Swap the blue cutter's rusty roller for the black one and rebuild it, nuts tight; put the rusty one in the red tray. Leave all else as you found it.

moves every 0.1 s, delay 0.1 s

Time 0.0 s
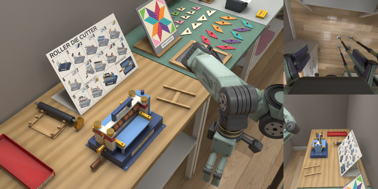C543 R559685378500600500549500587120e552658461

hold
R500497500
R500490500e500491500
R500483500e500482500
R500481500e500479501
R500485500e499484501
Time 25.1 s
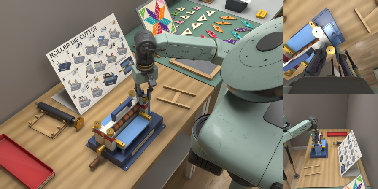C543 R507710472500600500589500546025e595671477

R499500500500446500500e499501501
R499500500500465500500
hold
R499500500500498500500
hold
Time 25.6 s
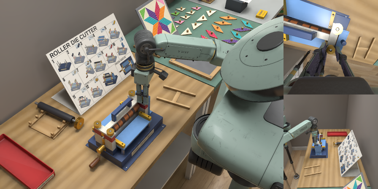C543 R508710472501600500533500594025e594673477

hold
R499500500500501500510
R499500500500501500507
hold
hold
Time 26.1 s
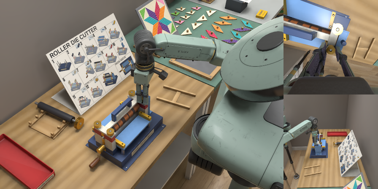C543 R507710472501600500533500594029e594673477

R500500500500504500500e502495497
R500500500500525500500e505485492
R500499500500547500500
R500500500500557500500e506478488
R500500500500559501500e504487491
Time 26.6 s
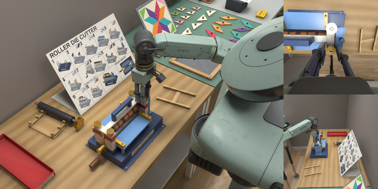C543 R507710472501600500565500576033e595667474

R500500500500558501500e502499498
R501500500500558500500e501502501
R500500500500558500500e500503502
R500500500500560500500e500500500
R500500500500559500500e500501500
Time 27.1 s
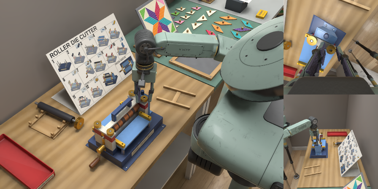C543 R507710472500600500597500475033e596664473

R500500500500559500500e500501500
R500500500500559500500e501498499
R500500500500559500500e501498499
R500500500500559500500e501501500
R500500500500560500500e500504502
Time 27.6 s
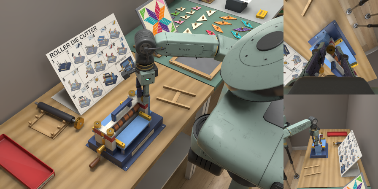C543 R507710472500600500531500405033e596663472

R500500500500560500500e500500500
R500500500500559500500e501499499
R500500500500560500500e500500500
R500500500500559500500e500499500
R500500500500558500500e501498499
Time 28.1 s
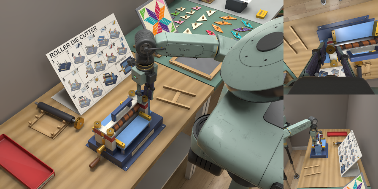C543 R507710472500600500420500441033e596664472

R500500500500559500500e500500500
R500500500500559500500e499504502
R500500500500559500500e499502501
R500500500500559500500e500498499
R500500500500556500500e500495498
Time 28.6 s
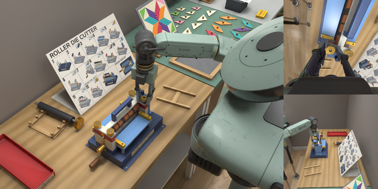C543 R507710472500600500411500545033e596664473

R500500500500534500500
R500500500500512500500
hold
hold
R500500500500500500489
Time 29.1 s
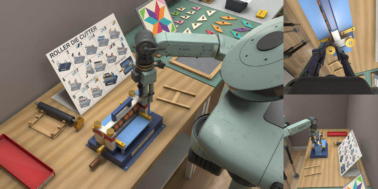C543 R507710472500600500447500585033e597662472

hold
hold
hold
hold
hold
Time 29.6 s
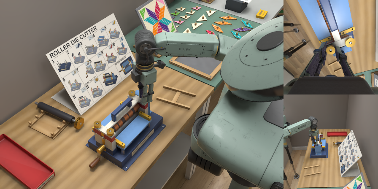C543 R507710472500600500447500585026e597662472

R500500500500486500500e498510506
R500500500500462500500
R500500500500447500500
R500500500500443500500e496516508
R500500500500442500500e499505502
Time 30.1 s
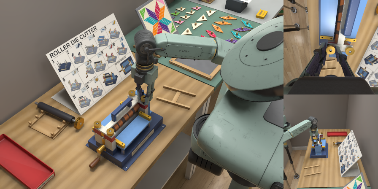C543 R507710472500600500408500540026e595670476

R500500500500441500500e499502501
R499500501500441500500e500499500
R499500501500440500500e501498499
R499500500500440500500e501500500
R500500500500442500500e500502501
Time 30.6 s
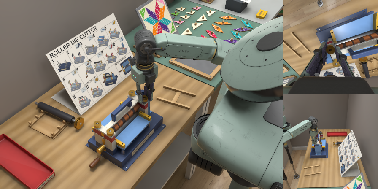C543 R507710472500600500418500443026e595671476

R500500500500442500500e501498499
R500500500500441500500e501499499
R500500500500441500500e500502501
R500500500500440500500e500500500
R500500500500440500500e500498499
